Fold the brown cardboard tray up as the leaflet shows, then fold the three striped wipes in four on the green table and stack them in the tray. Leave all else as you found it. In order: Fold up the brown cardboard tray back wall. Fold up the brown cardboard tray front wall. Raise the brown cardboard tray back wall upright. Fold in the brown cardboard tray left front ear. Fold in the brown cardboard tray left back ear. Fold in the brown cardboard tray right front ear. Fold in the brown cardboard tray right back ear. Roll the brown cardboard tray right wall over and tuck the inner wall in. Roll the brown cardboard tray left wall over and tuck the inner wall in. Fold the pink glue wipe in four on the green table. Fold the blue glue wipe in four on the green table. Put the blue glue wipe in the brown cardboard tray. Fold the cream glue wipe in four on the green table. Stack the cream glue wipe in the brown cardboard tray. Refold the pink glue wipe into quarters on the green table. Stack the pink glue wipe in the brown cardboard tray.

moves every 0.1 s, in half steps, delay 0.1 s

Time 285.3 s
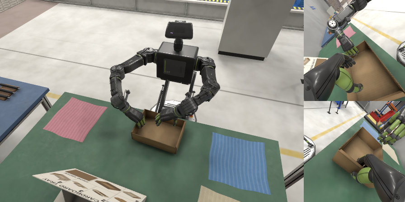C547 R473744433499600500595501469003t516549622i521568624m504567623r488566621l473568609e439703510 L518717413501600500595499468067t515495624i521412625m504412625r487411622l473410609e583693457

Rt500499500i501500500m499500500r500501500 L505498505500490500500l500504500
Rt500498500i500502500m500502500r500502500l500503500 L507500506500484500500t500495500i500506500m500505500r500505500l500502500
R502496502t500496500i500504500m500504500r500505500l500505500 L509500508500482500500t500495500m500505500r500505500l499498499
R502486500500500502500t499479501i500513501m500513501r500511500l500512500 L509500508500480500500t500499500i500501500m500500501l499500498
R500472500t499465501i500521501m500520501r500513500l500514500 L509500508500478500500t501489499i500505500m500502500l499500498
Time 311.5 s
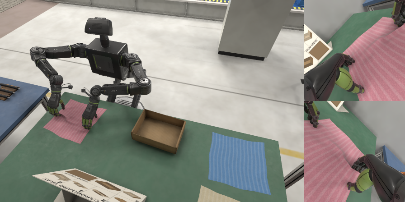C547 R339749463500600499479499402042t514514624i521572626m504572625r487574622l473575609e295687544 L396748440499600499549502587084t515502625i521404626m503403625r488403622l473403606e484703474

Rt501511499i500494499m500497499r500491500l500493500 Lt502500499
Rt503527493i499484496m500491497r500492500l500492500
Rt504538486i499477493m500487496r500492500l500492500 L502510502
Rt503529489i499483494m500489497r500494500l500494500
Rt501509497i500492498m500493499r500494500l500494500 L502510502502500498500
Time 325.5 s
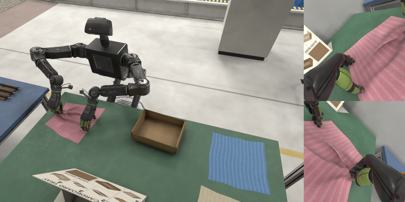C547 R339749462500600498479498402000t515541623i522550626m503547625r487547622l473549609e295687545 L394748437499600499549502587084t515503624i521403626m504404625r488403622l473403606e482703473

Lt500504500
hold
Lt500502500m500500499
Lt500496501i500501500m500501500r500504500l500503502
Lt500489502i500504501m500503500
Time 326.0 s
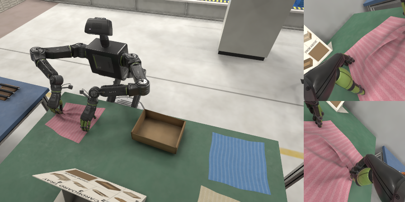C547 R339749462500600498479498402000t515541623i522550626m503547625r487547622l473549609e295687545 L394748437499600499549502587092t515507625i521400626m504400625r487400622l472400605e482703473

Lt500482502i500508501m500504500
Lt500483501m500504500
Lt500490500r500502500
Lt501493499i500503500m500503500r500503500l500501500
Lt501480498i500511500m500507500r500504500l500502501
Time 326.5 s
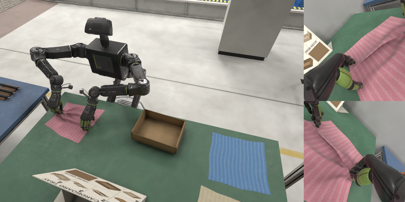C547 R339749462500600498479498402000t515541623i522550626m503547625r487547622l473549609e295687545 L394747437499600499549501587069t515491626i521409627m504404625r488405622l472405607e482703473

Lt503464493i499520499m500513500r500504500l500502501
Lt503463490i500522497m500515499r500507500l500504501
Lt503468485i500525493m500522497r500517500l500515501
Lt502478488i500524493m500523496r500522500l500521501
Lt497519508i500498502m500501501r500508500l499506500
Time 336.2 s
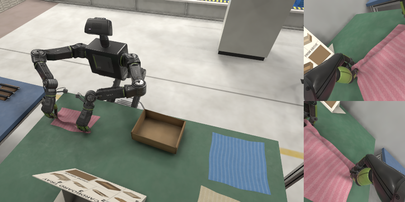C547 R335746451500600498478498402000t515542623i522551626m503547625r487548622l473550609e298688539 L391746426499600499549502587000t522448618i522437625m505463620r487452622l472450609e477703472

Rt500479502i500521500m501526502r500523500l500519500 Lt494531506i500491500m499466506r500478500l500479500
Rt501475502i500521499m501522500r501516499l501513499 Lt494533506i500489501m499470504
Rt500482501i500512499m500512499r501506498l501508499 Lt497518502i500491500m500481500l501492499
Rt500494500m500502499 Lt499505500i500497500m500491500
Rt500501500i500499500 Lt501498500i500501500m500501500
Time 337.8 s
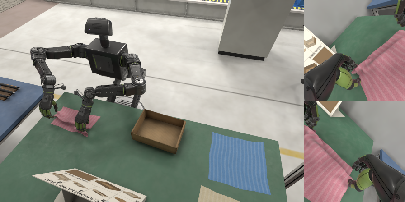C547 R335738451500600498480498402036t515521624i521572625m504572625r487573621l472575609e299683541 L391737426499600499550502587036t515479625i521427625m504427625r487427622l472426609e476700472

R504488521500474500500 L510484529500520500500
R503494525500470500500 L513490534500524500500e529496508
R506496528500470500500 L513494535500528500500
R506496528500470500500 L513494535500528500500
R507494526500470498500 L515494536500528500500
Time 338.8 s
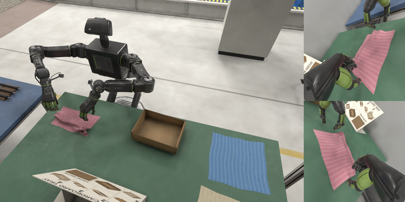C547 R338733463501600498532498405036t515521624i521572625m504572625r487573621l472575609e290687552 L397732443499600498582502557036t515479625i521427625m504427625r487427622l472426609e490700476

R501498504500494500500
hold
hold
hold
R503506505 L501506504
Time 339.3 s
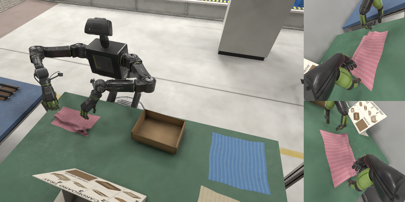C547 R338733464501600498537498407036t515521624i521572625m504572625r487573621l472575609e289688553 L398732445498600499585502552036t515479625i521427625m504427625r487427622l472426609e491700476

R507518508 L505518507
R510532510 L509532508
R514538511 L509540508500500502500
R514542511 L508544510
R514542513 L510542512
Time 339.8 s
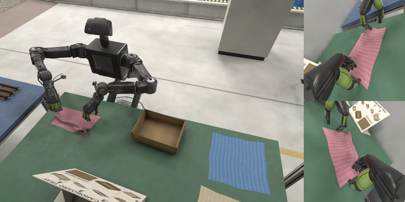C547 R341741466501600498537498407036t515521624i521572625m504572625r487573621l472575609e289691553 L399740446498600499585502552036t515479625i521427625m504427625r487427622l472426609e493704477

R510534510 L508532510e509510504
R509524508 L505524507e507504504
R505512505 L501512504
hold
hold
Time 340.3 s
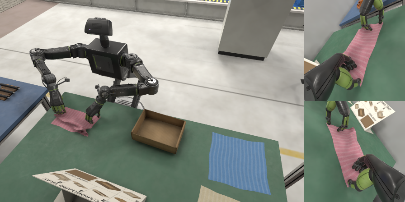C547 R343748468501600498537498407036t515521624i521572625m504572625r487573621l472575609e288694552 L400747448498600499585503552036t515479625i521427625m504427625r487427622l472426609e496707478

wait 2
R500500502 L502500502
R500504502 L502504502
R502506502 L500506502
R502506500 L500506502
hold
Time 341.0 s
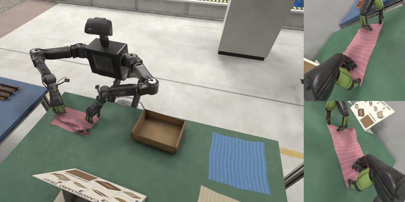C547 R343748468501600498537498407036t515521624i521572625m504572625r487573621l472575609e288694552 L400748448498600499585503552036t515479625i521427625m504427625r487427622l472426609e496707478

R500508502
L500506500500500500500
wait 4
L500506500500500498500
R500506500502500500500t500500501
L500506502502500498500t500500499
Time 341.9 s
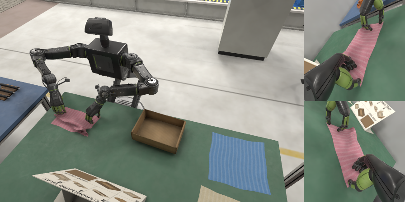C547 R343749468501600498537498407036t515521624i521572625m504572625r487573621l472575609e288694552 L400748448498600499585502552036t515479625i521427625m504427625r487427622l472426609e496707478

hold
Rt500501500
hold
Lt500497500i500502500r500505500l500505500
Lt500492499i500505499m500502500
Rt500506500i500496500m500495500r500495500l500495500 Lt501484497i500508498m500504499
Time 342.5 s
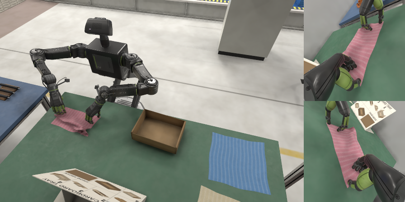C547 R343749468500600499537499407037t515521625i521572625m504572625r487573621l472575609e289694551 L400748448499600499585501553036t515479624i521428625m504428625r487428622l472426609e495707478

L502506502t503473492i499515496m500508498r500503500l500502500
Ri500496500m500495500l500495500 Lt504465485i499520494m500511497r500503500l500502500
Rt500506500i500496500m500495500r500495500l500495500 L502504502t503472487i499517495m500510498r500504500l500504500
Rt500506500i500496500m500495500l500495500 L500504502t502483492i500513496m500509498r500505500l500505500
Rt500506500i500496500m500495500r500495500l500495500 Lt502486493i500515495m500507499r500506500l500506500
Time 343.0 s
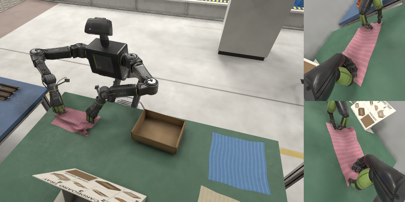C547 R343748468500600499537499407027t515525625i521568625m504566625r487567621l472569609e289694551 L400749448499600500585501553000t517449615i520442622m504439622r487435622l472432609e495707478

R500498500t500506499i500496500m500495500r500495500l500494500 L500498500500500500500t498515509i501497503m500498504r500506500l500506500
Rt501507499i500496500m500495500r500495500l500494500 Lt498514508i500497502m500498504r500506499l500506500
Rt500506500i500496500m500495500r500495500l500494500 Lt499511507i500499502m500499503r500506499l500506500
Rt500504500i500495500m500494500r500495500l500494500 Lt500501502i500501501m500503501r500506500l500506500
Rt500504500i500495500m500494500r500495500l500494500 Li500502501m500503501r500505500l501506500
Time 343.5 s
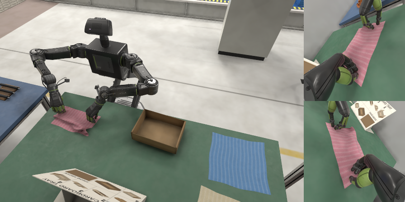C547 R343749467501600499537499407012t515534624i521561625m504559626r487559621l472560609e289694551 L400748447498600499585502553002t515459623i521442624m504442624r487444621l472441609e495707478

Rt500505500i500495500m500494500r500495500l500494500 L501504504t500497501i500503501m500504501r500505500l501506500
Rt500505500i500495500m500494500r500495500l500494500 Lt500496500i500504500m500505500r500506500l500506500
Rt500505500i500495500m500494500r500495500l500495500 Lt500496500i500505500m500505500
Rt500505500i500495500m500495499r500495500 Lt500495500i500506500m500506500
Rt500506500i500495500r500495500 Li500506499
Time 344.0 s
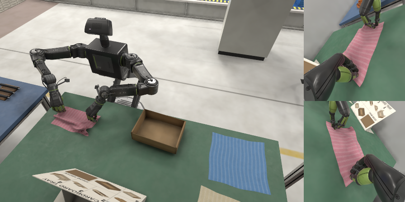C547 R343748468501600499537499407000t515540625i521554626m504550626r487552622l472551610e289694551 L400748448498600499585502553000t514457625i521446626m504448626r487452622l472450610e496707478

Rt500506500i500494499 Li500507498m500500499
Ri500496499 Lt502479492i499513495m501507497
Rt501517493i499490496m501494497 Lt505464483i497520491m501511495
Rt504535484i497480491m501490495 Lt507455473i496526487m501514493
Rt506546473i496473486m501487492
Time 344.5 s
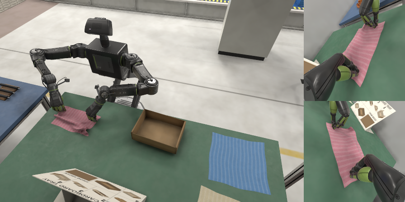C547 R343748468500600499537499407000t515543626i522551626m504548626r487547622l472549609e289694551 L400748448499600499585502553000t514454625i523449626m504452625r487453622l472451610e495707478

Rt507543474
Rt507540475m502488493 L502504502i495525487m501512494
Lm501512493
hold
hold
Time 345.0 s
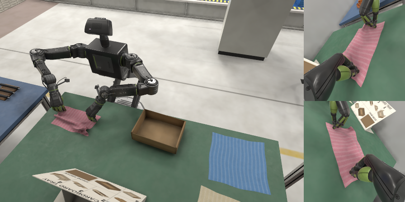C547 R343748468501600499537499407000t514549624i522550626m504547625r487547622l472549609e289694551 L400748448498600499585502553000t514449623i523450626m504453625r487453622l472451610e496707478

hold
Lm502511494
hold
Lt507463476
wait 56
R500500502
R500502502
R502504502 L502502502
Lt507463476
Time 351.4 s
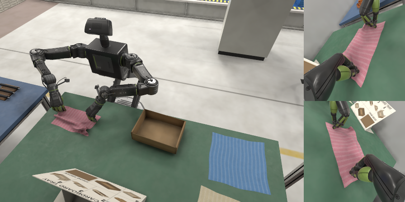C547 R343749468501600499537499407000t514550623i522550626m504547625r487547622l472549609e288694552 L400748447498600499585502553000t514448623i523450626m504453625r487453622l472451610e496707478

R503504507 L503502507
R503504513 L505502513
R504504519 L508502520
R505502524 L509502524
R507504526 L509502526
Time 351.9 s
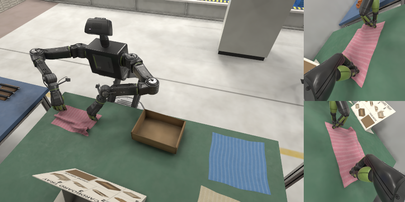C547 R344749470500600498537498407000t514550623i522550626m504547625r487547622l472549609e288694553 L401748450498600499585502553000t514448623i523450626m504453625r487453622l472451610e497707479

R507504526 L509502526
R507504526 L509502526
R507502526 L509502526
R507502526 L509502526
R507502524 L509502526
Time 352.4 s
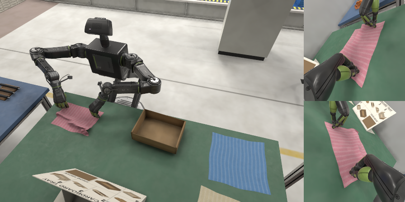C547 R345749476500600498537498407000t514550623i522550626m504547625r487547622l472549609e286694556 L403748457498600499585502553000t514448623i523450626m504453625r487453622l472451610e500707480

R507502526 L510502529
R507502526 L510502529
R507502526 L509502526
R507502526 L509502526
R507502526 L511502527
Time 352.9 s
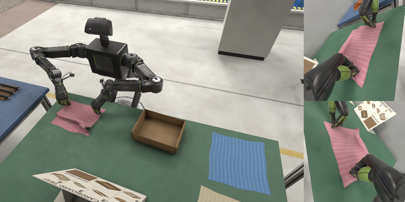C547 R347749482500600498537498407000t514550623i522550626m504547625r487547622l472549609e285694560 L406748463498600499585502553000t514448623i523450626m504453625r487453622l472451610e503707482

R507502526 L511502527
R507504524 L509502526
R507502524 L509502526
R507502526 L509502526
R505502526 L509502524
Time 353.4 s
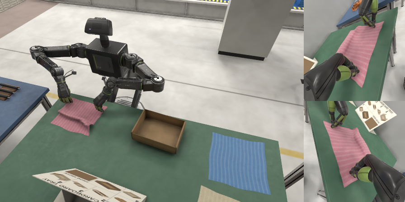C547 R349749488500600498537498407000t514550623i522550626m504547625r487547622l472549609e284694563 L408748470498600499585502553000t514448623i523450626m504453625r487453622l472451610e505707484

R504502519 L508502522
R503502515 L507502516
R502502509 L504502509
hold
hold
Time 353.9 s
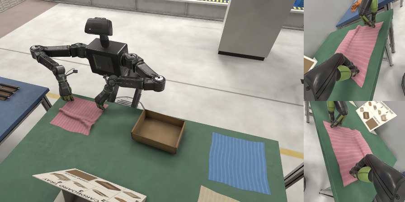C547 R350749492501600499537498407000t514550623i522550626m504547625r487547622l472549609e283695565 L409748473498600499585502553000t514448623i523450626m504453625r487453622l472451610e507707485

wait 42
L502502502
R501502506 L503502507
R502502511 L504502509
R504504517 L507502516
R506502522 L508502520
R507502524 L508502520
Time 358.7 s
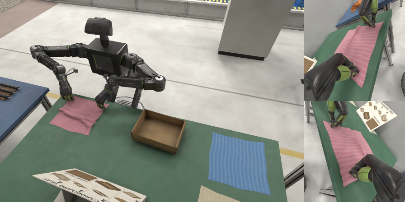C547 R351749494501600498537498407000t514550623i522550626m504547625r487547622l472549609e282695566 L410748475498600499585502553000t514448623i523450626m504453625r487453622l472451610e508707486

R505504524 L508502520
R505504524 L508502520
R505504524 L509502522
R505504524 L510502521
R505504524 L508502520
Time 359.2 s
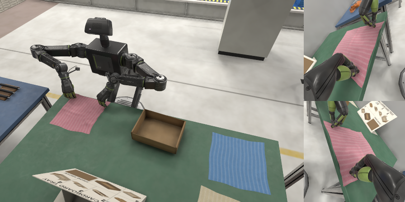C547 R352749499501600498537498407000t514550623i522550626m504547625r487547622l472549609e282695568 L412748480498600499585502553000t514448623i523450626m504453625r487453622l472451610e509707487

R506502520 L507502516
R503502515 L505502513
hold
R499504504
hold
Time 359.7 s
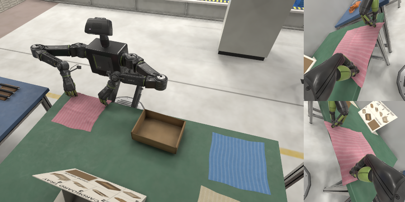C547 R354749504501600499537498407000t514550623i522550626m504547625r487547622l472549609e281696570 L413748484498600499585502553000t514448623i523450626m504453625r487453622l472451610e510707488

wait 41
R500496502 L502496502
R500488502 L502490502
R500488502 L500490500m501512493
hold
hold
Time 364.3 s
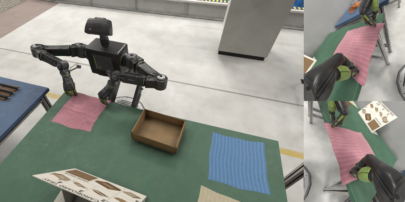C547 R354747504501600499537499407000t514550623i522550626m504547625r487547622l472549609e281695570 L413747484499600500585501553000t514448623i523450626m504453625r487453622l472451610e510707488

Lt500506501i499500500m500496500r500496500l500498500
Rt501494501i499501500m500503500r500504500l500504500 Lt500509501i499499500m499496501l500496500
Rt500493500 Lt499509500i500499500
R500498500i500501500 Lt499505499i500502499
R500498498t500498499i500497499l500501500 Lt499499498i500505499m499498501
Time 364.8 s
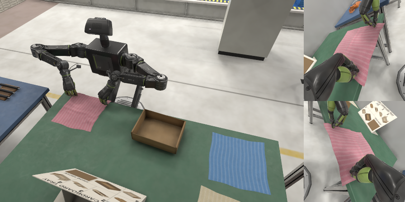C547 R354747504501600499537499407000t514546624i522553626m504549625r487550622l472553609e281695570 L413747484499600500585501553000t514452622i523447626m504453624r487449622l472447610e510707488

Rt500501499 Lt499502500i500503500m499497502
R500500500i500497499m499501501
hold
Lt498502500i500501500m499496502
Rm500502500 Lt498502500
R500494500t500499500i499500500m499503501r500502500l500501500 L500494500t498504500i500498500m499494502r500498500l500498500
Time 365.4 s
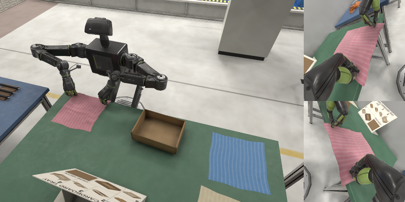C547 R354747504501600499537499407000t514545623i523552626m503549625r487551622l472553609e281695570 L413747484499600500585501553000t514453621i524449626m503454624r487449622l472447610e510707488

R498486498t499486502i501511503m499514503r499514502l498512502 L500488498t498518503i501488503m498483504r499486502l498488502
R499478496t499468502i501528502m498530503r499526502l498522503 L499478496t498535503i501471503m497467504r499474502l497476502
R497472493t500463500i501532501m499531500r500533500l499530500 L496468491t499538501i501465501m500466500r500467499l501467499
R496470489500502500500i499525498m501521498r501524498l502523498 L494468489500498502500t501527500i499479499r501476498l502477498
R494478482498510500500t501486499i498513497m502513498l502514497 L491478484500490500500t501513499i498485497m503488497l502488498
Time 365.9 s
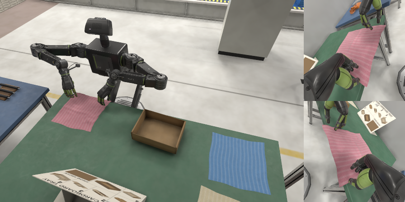C547 R353743502501600499537499407041t513519625i524575629m501575628r486575624l470574612e282693570 L413742483499600499585501553042t512482624i525426630m501424628r486425624l470424612e510705487

R493488476500516500500i498505498l501507498 L489488477498484500500i498493497l501495499
R492496472500520500500 L485494474500480500500t501501500i498494497
R492498472500522502500t501501500i499500499m501501499 L485498474500478500500t501500500i499497498
R493500474500522502500 L485500474498478500500i499499499
R492500472500522500500e511486476 L485500474500478500500t501499501i499501499
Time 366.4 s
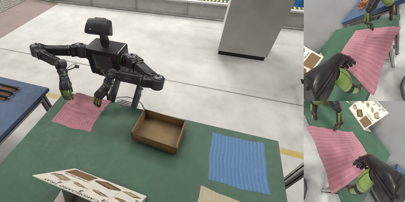C547 R351740496500600499523499403067t514505624i522588626m503588626r487588622l472590609e283691565 L409740477499600499576502564068t514495624i522412626m504412625r487412622l473411609e504703483

R491500474500520500500 L485500474500480500500
R492498472500522500500 L485500474498480500500
R492500472500522500500 L485500474498478500500
R492500472500522500500 L487498473500478500500
R493500474500520500500 L487498475500478500500e472488488
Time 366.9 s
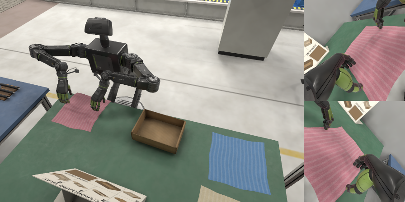C547 R349741488500600499502499400066t515506624i521587625m504587625r487588621l472590609e286689559 L405740469499600499562502579067t515494624i521413625m504412625r487412622l473411609e497703479

R491502474500520502500 L485502474500480500500
R490506471500516502500 L486506470498486500500
R492512472500512500500 L487514473498490500500
R493520476500508500500 L489520477500492500500
R496524483498506500500 L491524484500494500500
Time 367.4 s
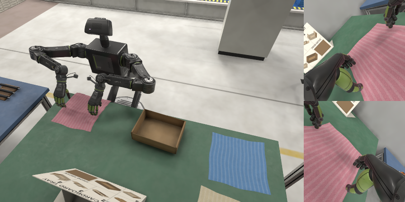C547 R346743480500600500486500401066t515506624i521587625m504587625r487588621l472590609e289689552 L401742461499600499548502587066t515494624i521413625m504412625r487412622l473411609e490702476

R497522493 L498522491
R500516500 L500516500
hold
hold
hold
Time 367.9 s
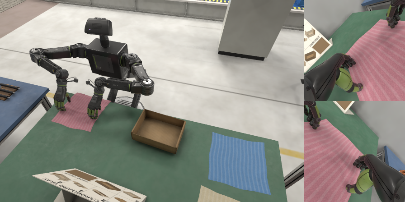C547 R345748477500600500483500401066t515506624i521587625m504587625r487588621l472590609e290692550 L400747458500600499546501589066t515494624i521413625m504412625r487412622l473411609e489705475

R500500502 L500500502
R500502502 L500502502
R500506502 L502506502
R500506502 L502506502
R502506502 L502506500
R502508502t500500501 L500508500
